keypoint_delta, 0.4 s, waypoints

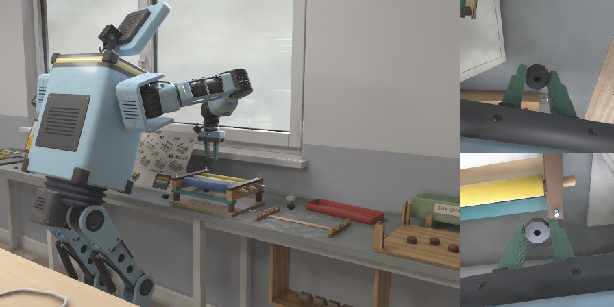R -80 343 2008, 1 100 -1, -86 1 51, 30. L -608 469 2220, -1 100 0, -73 0 -68, 29. Base. Camera 1274, 0 16 99, 100 -1 0

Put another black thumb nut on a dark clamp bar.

R500500500474501516526500485 L500497501521500519479500480 B499499500
